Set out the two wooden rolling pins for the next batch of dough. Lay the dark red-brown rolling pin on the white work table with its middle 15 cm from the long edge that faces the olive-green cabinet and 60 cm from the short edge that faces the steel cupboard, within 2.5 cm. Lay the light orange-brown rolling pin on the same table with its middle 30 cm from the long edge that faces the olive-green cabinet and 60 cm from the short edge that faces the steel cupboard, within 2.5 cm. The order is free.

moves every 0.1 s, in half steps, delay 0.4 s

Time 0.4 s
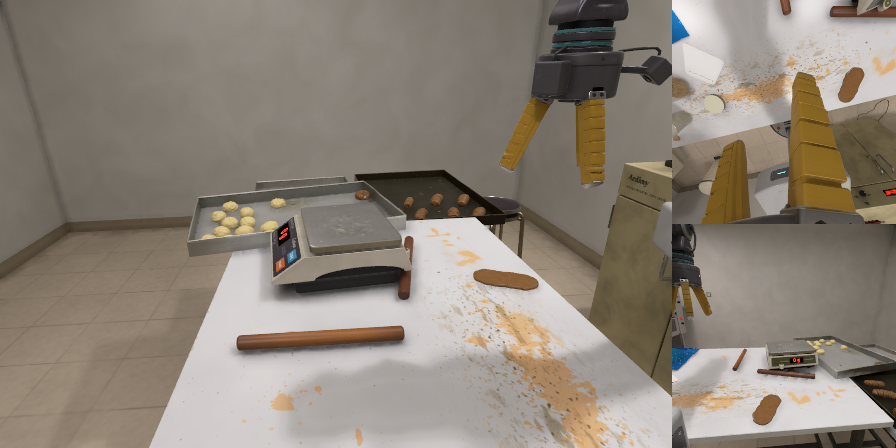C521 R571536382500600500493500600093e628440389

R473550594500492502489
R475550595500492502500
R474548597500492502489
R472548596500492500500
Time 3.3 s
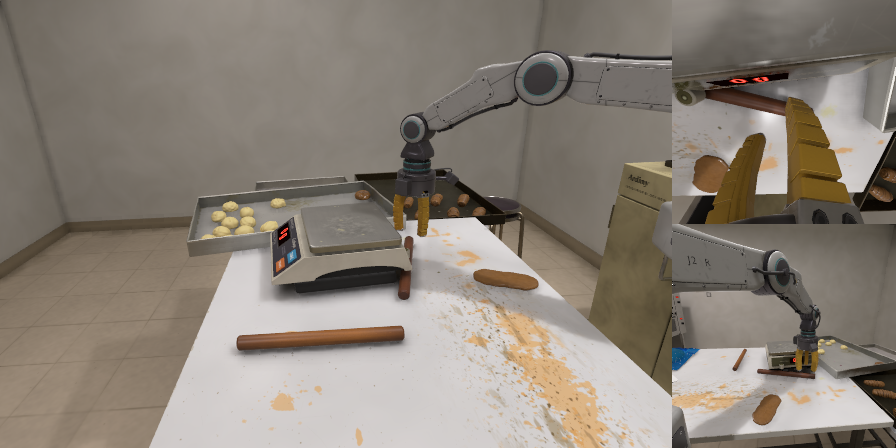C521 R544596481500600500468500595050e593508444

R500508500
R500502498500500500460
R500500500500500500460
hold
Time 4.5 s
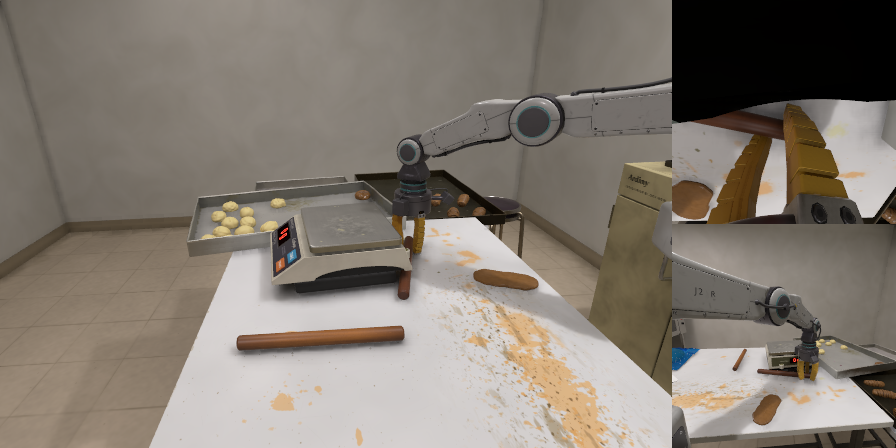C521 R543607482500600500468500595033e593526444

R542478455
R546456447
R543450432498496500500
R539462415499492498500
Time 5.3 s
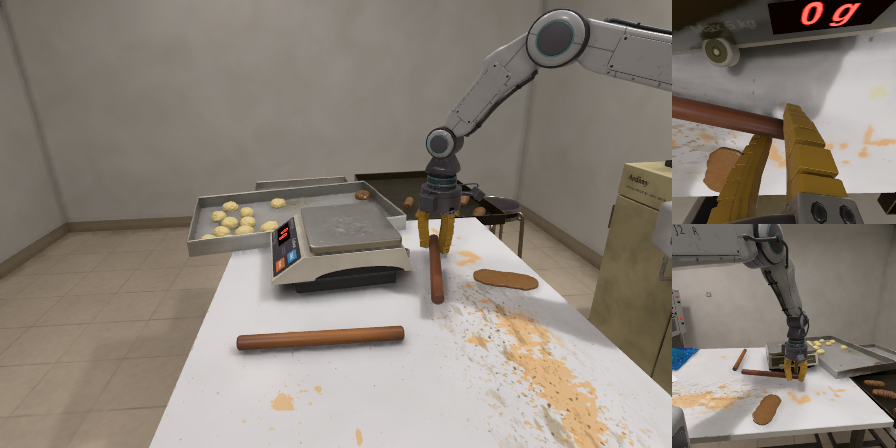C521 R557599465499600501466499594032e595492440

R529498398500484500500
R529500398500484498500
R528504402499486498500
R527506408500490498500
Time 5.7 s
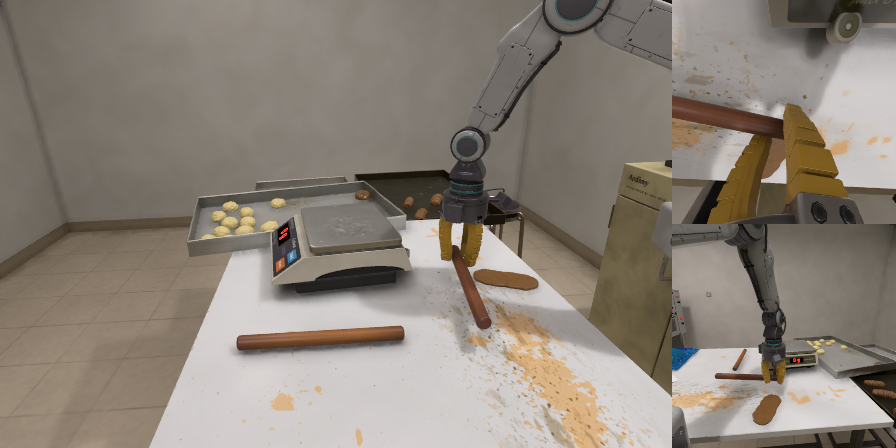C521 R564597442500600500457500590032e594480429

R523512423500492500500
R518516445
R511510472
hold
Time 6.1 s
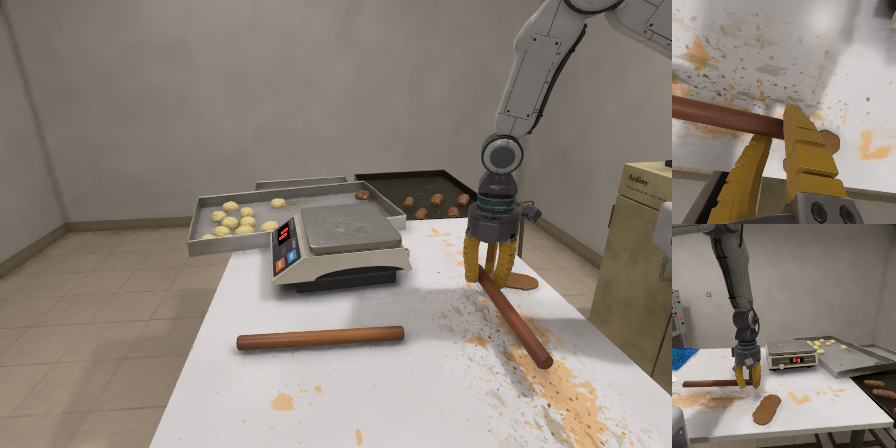C521 R570598420500600500447500585032e592475416

hold
R500500502
R500502502
R500516500
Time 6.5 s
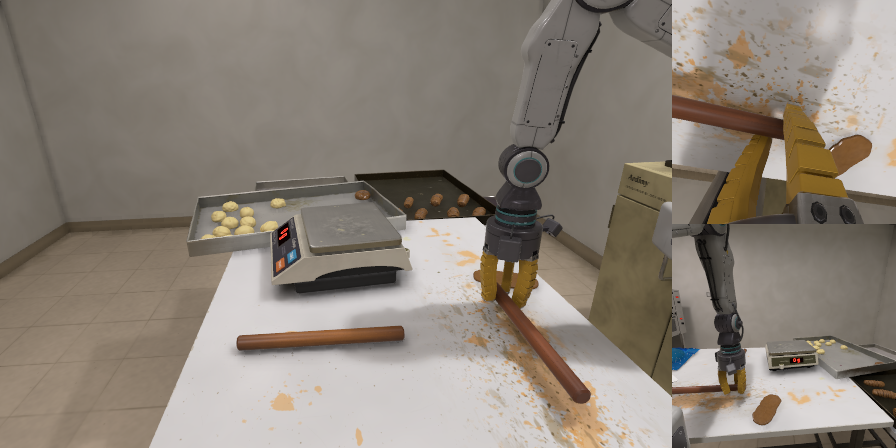C521 R573600410500600500445500584032e589475407

R500530500
R500532500
R500524500
R500512502
hold
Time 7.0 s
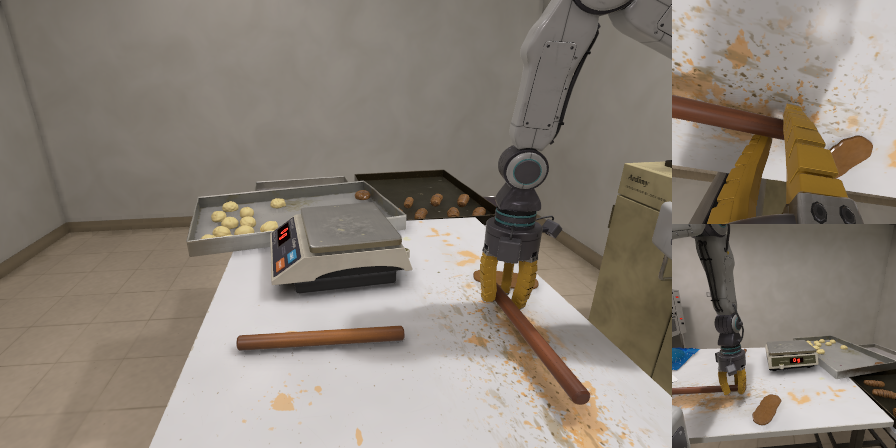C521 R573602410500600500445500584032e588476407

hold
hold
R500500500500500500516
hold
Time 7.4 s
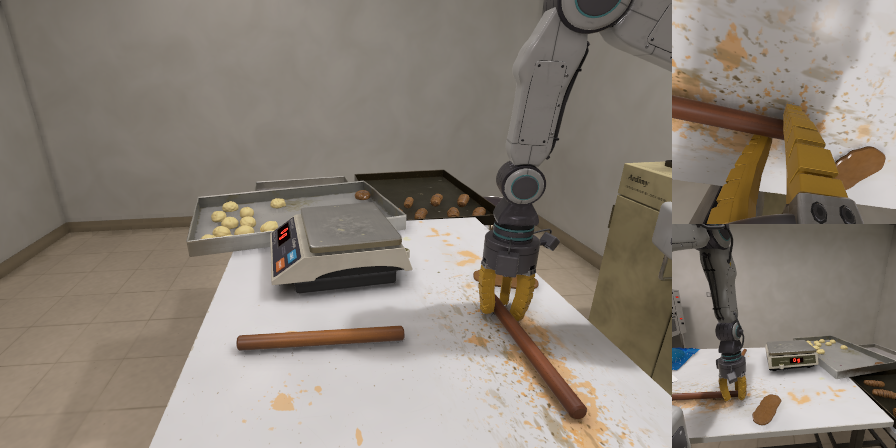C521 R573607410500600500445500584032e586481408

hold
hold
hold
hold
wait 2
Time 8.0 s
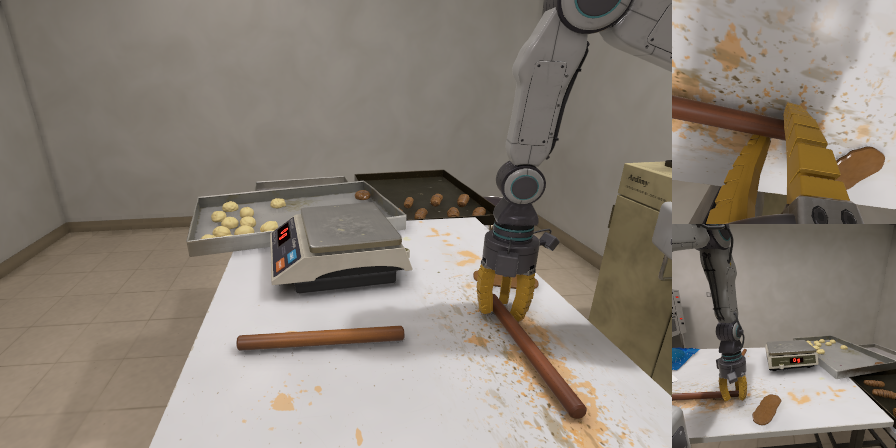C521 R573607410500600500445500584040e586481408

R500472500
R496444499
R473432493500508500500
R448438487500516500504
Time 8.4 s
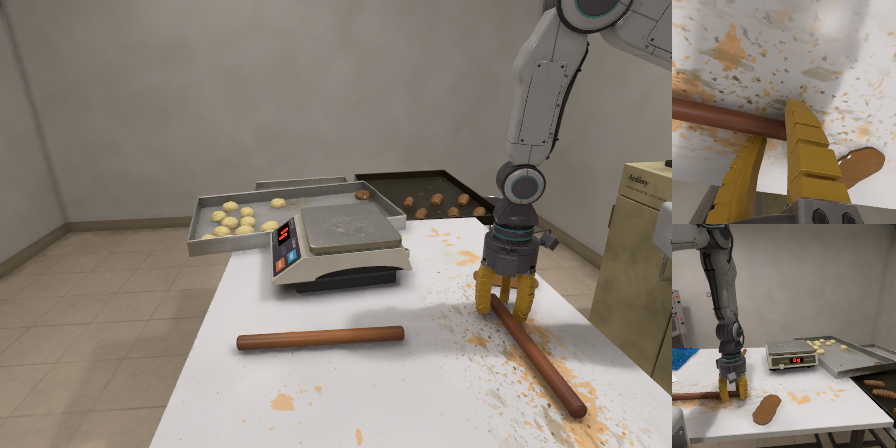C521 R573607410500600500445500584047e586481408

R422462481500522498500
R405488475500528498506
R399500473500532500500
R399500475500532500507
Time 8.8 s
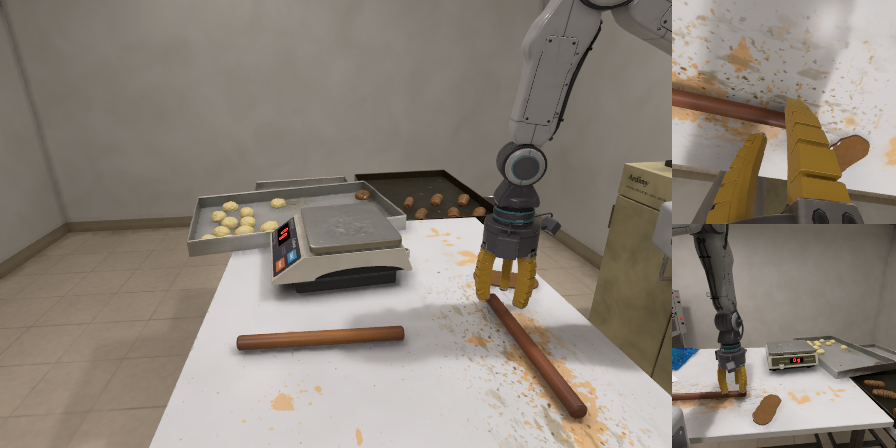C521 R570597410499600500447500585047e590473406

R399500475500530500500
R399500475500530502500
R405500477500526502500
R413500479500520502500
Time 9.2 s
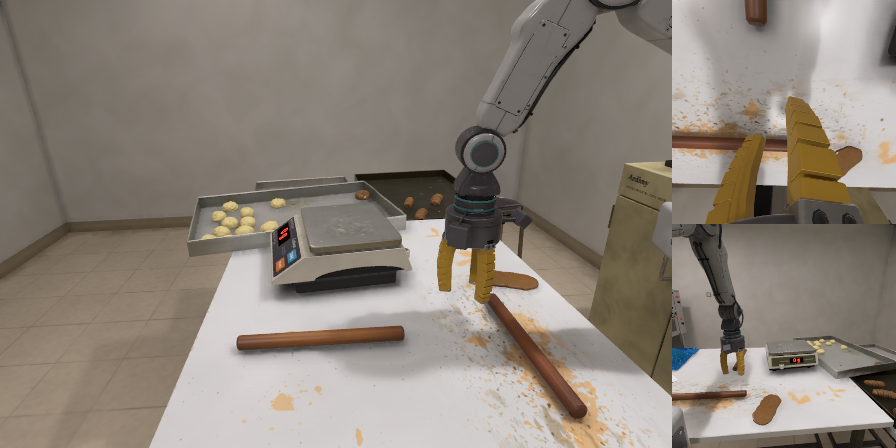C521 R551592404500600500465500594054e587476401

R424500481500514502500
R436498484
R457498491499502504500
R478500497
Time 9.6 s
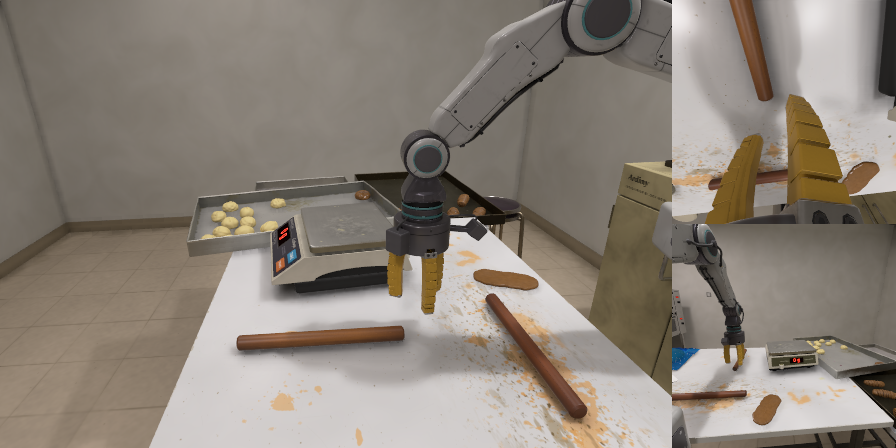C521 R529592399501600500487500599056e581490397

R492498498500500502500
R498498500
hold
hold
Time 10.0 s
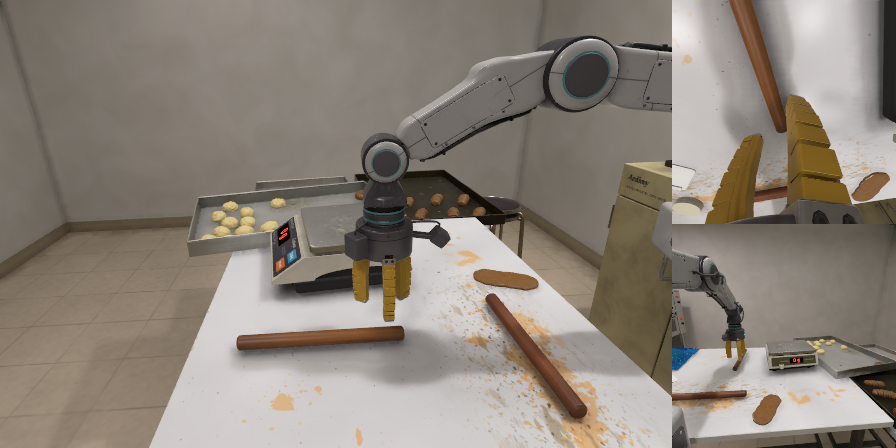C521 R516592395501600500494500600056e577506394

hold
hold
hold
hold
R500498502
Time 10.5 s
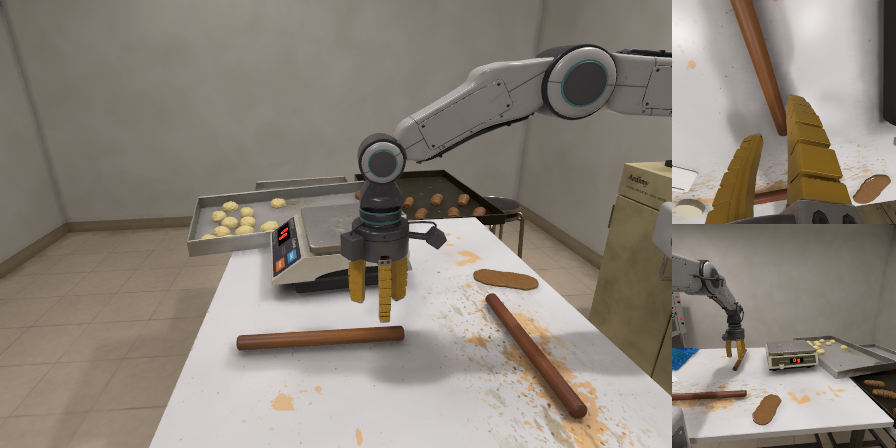C521 R515592395500600500494500600056e577507394

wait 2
R501526502
R500552502
R500560500
R500554500500500502460
R500538500500500502460
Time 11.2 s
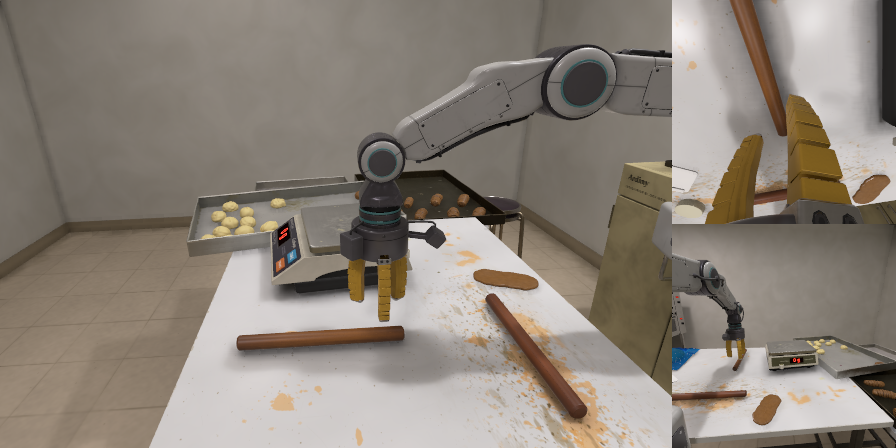C521 R515592395500600500494500600056e577507394

R500522502500500500460
hold
R502502500500500500460
R500498500500500502460
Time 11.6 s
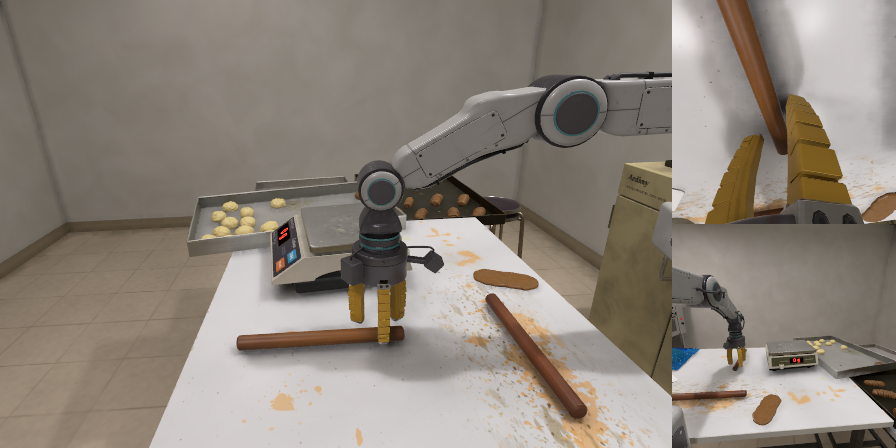C521 R515604395500600500494500600056e576517394

R500498500500500500460
hold
hold
hold
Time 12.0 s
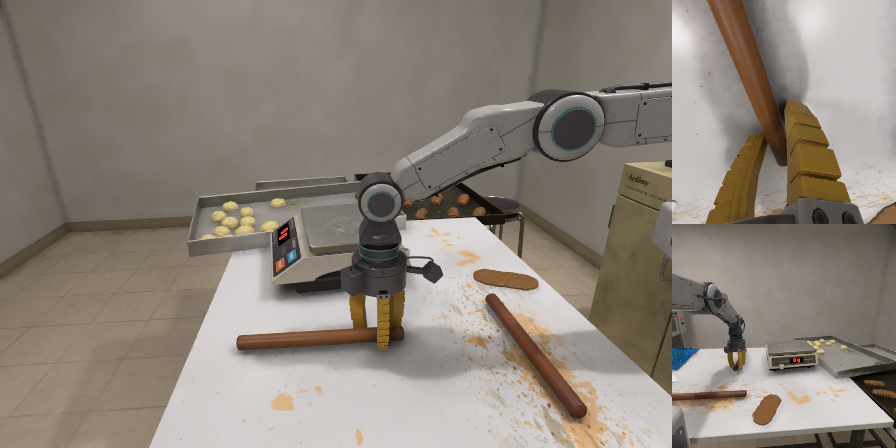C521 R515607395500600500494500600040e576521394

hold
hold
R501486502500492500500
R501472502500484500500
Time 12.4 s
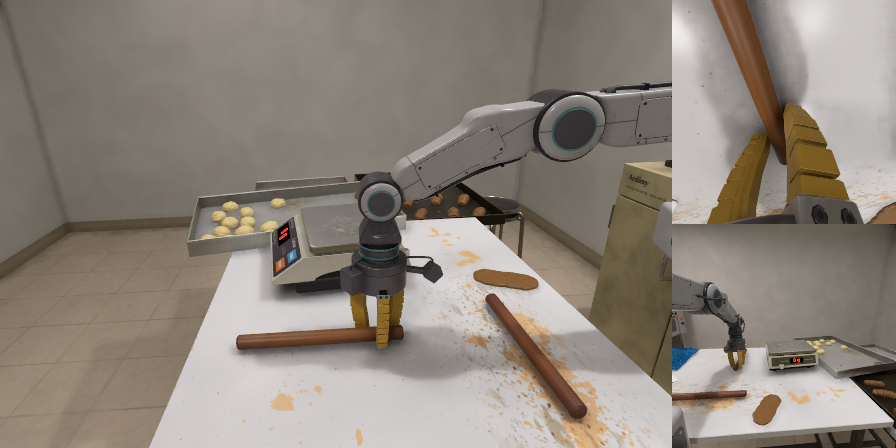C521 R514607395500600500494500600035e576521394

R503466503500474502500
R505472503500468502500
R507476506500466500500
R510480509500464500500
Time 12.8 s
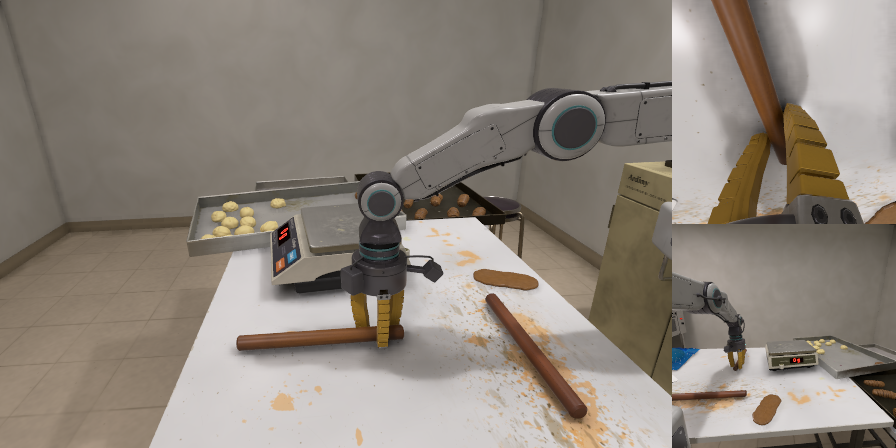C521 R515606395501600500491500600034e576520394

R512484511500464500500
R512488511500464500500
R514492512500464500500
R514492512500466502500
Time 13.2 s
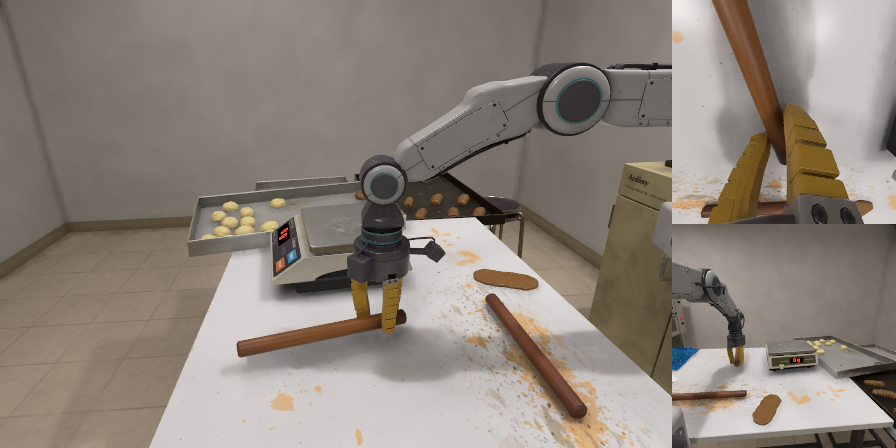C521 R516600396500600500469500595034e576512395

R516496512500466502500
R516498510500464500500
R514498510500464500500
R514498512500464500500
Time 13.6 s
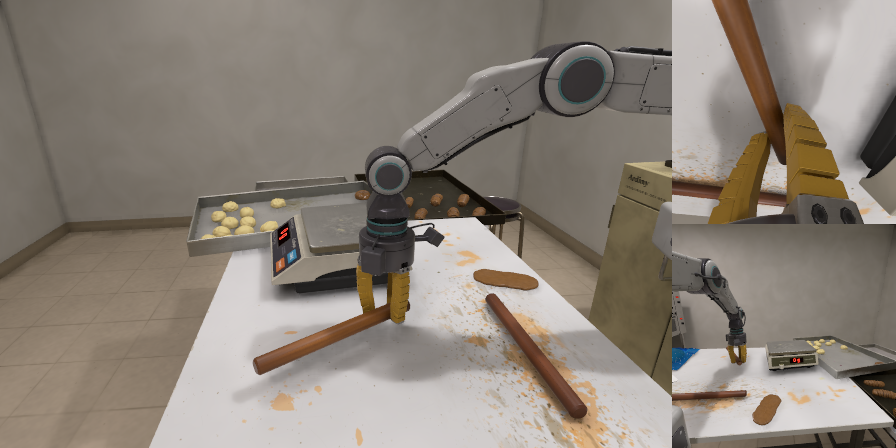C521 R518597398500600500444500583034e577506396

R515500514500464500500
R516500512500466500500
R516500512500466500500
R516500512500464500500
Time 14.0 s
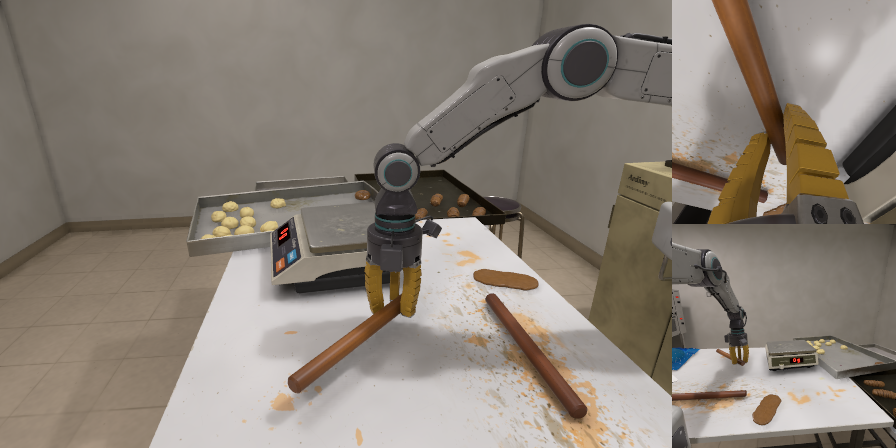C521 R521597400500600500423500564034e578501397

R516502512500464502500
R518502513500464500500
R518504513500464500500
R517506514500466500500
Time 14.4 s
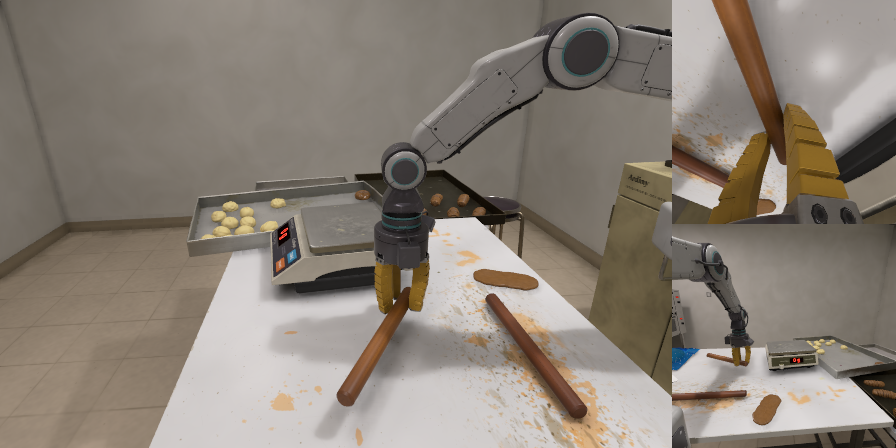C521 R525597403500600500409500541034e579498399

R521508515500468500500
R521508515500472500500
R514504510500484500500
hold
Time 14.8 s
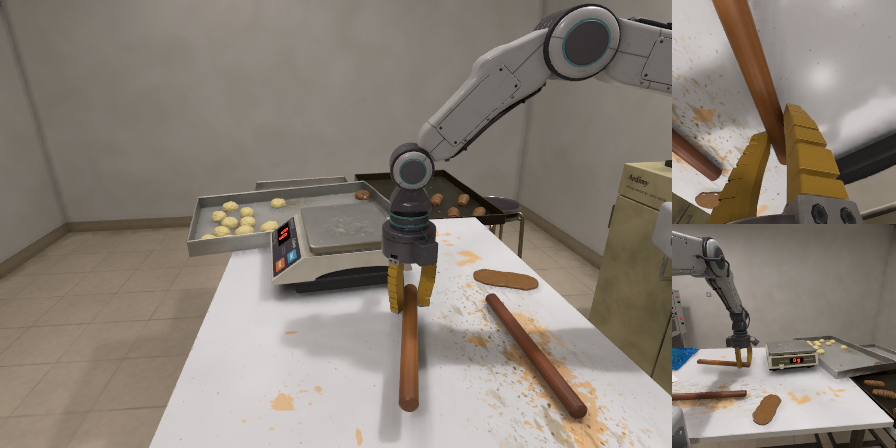C521 R528598405500600500401500514034e579495401

hold
hold
R500516500
R500530500
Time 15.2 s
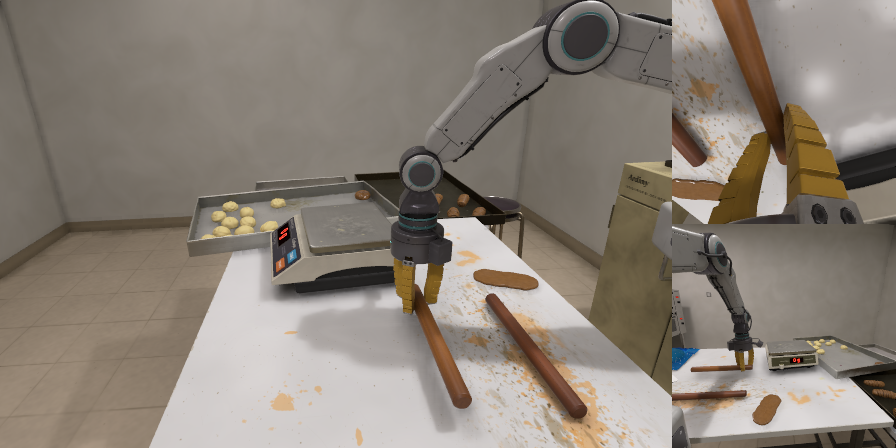C521 R532600408500600500400500494034e580494403

R502532500
R501522502
R500512502
hold
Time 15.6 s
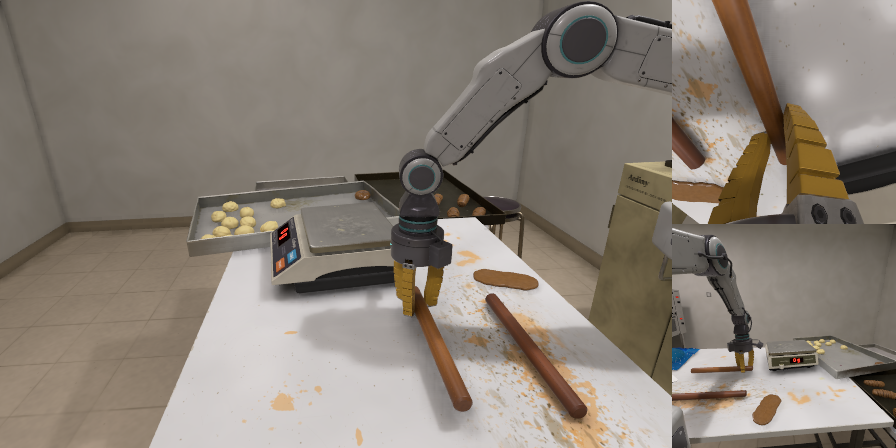C521 R532603408500600500400500494034e580495403

hold
hold
R502500500500500500516
hold
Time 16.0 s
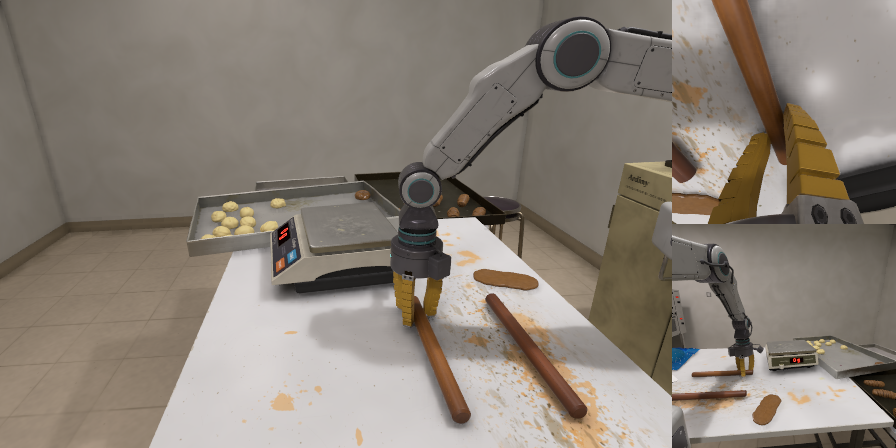C521 R532607408500600500400500494034e579499403

hold
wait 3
R500484500
R500458500
R500438500500500500513
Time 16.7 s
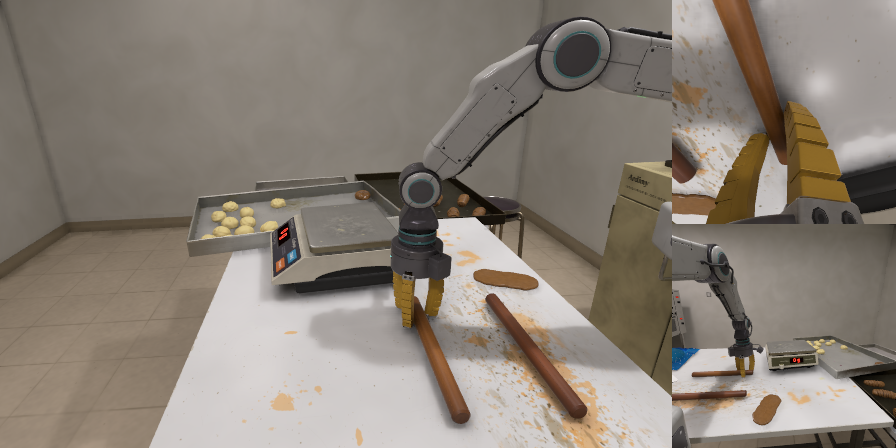C521 R532607408500600500400500494044e579499403

R502428500
R501424502500500500525
R500426502
R500432500500500500521
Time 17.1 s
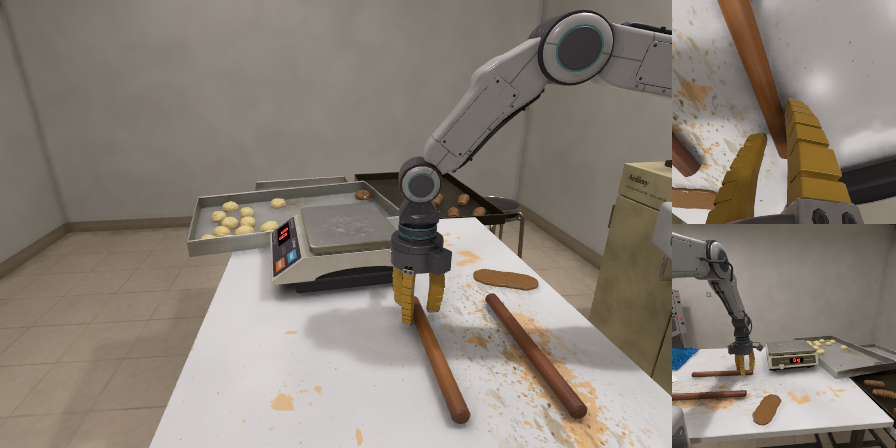C521 R532603408500600500400500494047e580496403

R502436500
R502452500
R500478502
hold
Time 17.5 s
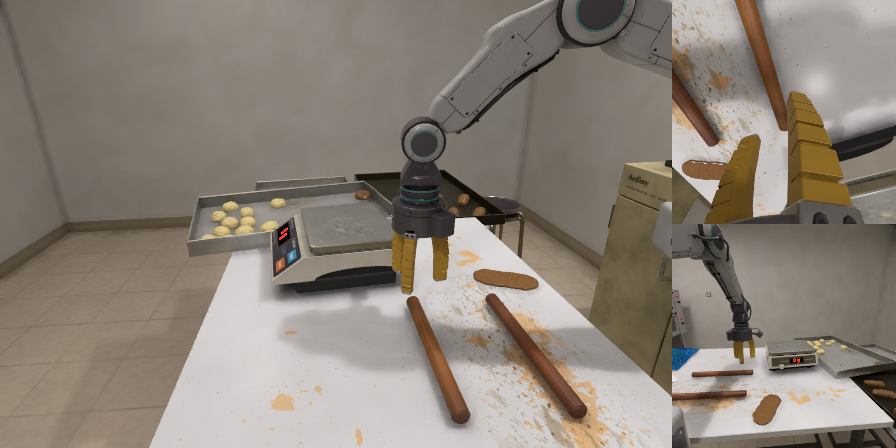C521 R532587408499600500400499494067e584484402

R500500500
hold
hold
hold
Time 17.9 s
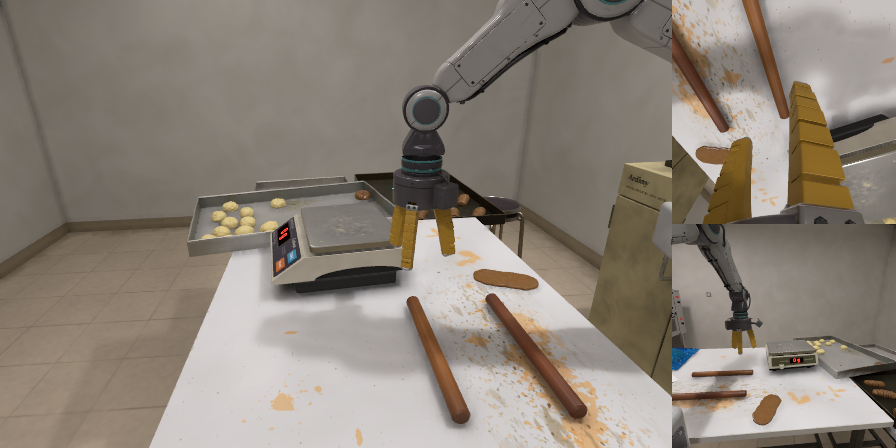C521 R532577408499600500400499494081e587478402

hold
hold
hold
hold
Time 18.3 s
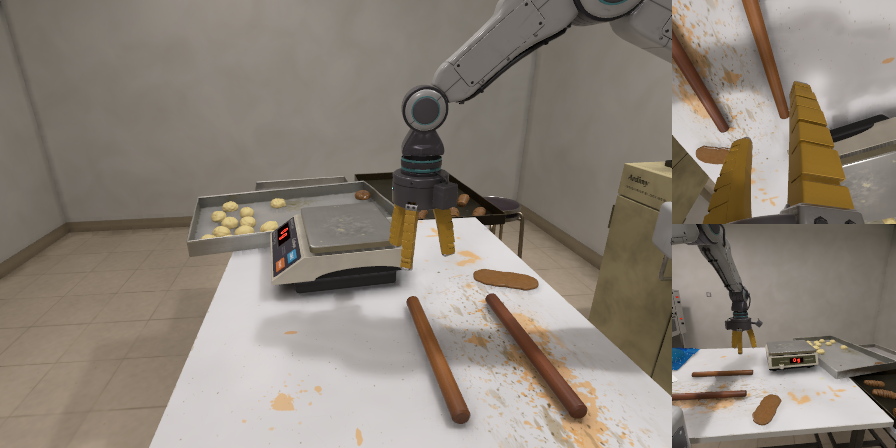C521 R532577408500600500400500494081e587478402

hold
hold
hold
hold
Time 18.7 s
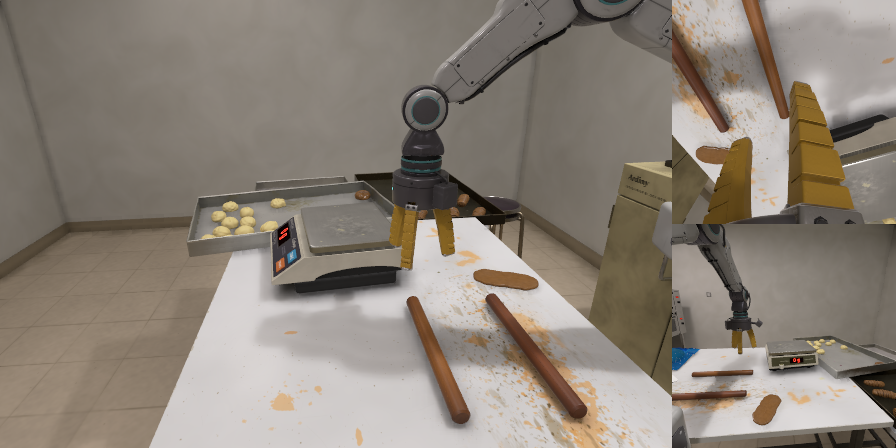C521 R532577408500600500400500494081e587478402

done
